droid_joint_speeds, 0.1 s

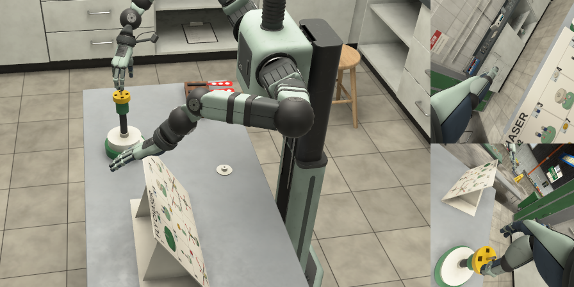R joints 145 17 -3 111 -25 -20 -63, 488 -180 300, -2 0 -100, 50 87 0, 71, tips 13 -3 105, 20 81 105, 5 81 105, -8 34 55. L joints 152 70 32 121 50 2 -59, 474 306 320, 0 1 -100, -96 27 0, 25, tips 47 -87 62, 23 -120 82, 3 -129 85, -15 -122 82. Torso joints 810. Base. Camera 570 1439 1292, -19 -77 -61, -98 21 4

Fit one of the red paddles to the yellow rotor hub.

[-0.12, 0.07, -0.03, -0.16, -0.04, -0.09, -0.03, 0.11, 0.000, 0.000, 0.000, 0.000, 0.000, 0.000, 0.000, 0.000, 0.000, 0.000, 0.000, 0.000, -0.16, -0.22, 0.05, -0.05, -0.12, 0.00, 0.12, 0.70, 0.000, 0.000, 0.000, 0.000, 0.000, 0.000, 0.000, 0.000, 0.000, 0.000, 0.000, 0.000, 0.000, -0.163, 0.171, -0.01]
